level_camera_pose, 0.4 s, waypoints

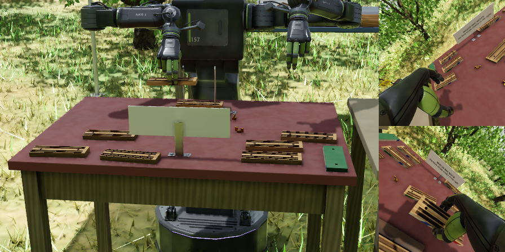R -61 463 1855, 0 100 -1, -10 -1 -99, 51, tips 16 15 124, 23 80 125, 6 80 125, -11 43 56, -22 42 51. L 333 402 1805, -2 100 1, 16 -1 99, 69, tips 15 -4 125, 24 -89 125, 6 -89 125, -10 -40 66, -21 -39 59. Base. Camera 616, -1 32 95, 100 2 0
R485616714500600499490499401051t500500500i500500500m500500500r500500500l500500500 L583600701498600501516499599069t500500500i500500500m500500500r500500500l500500500 B500500500

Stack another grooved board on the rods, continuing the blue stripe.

R501605723500600500486500401036t501524496i499489499m500488497l501500500 L583601701498600501516499599070m500499500
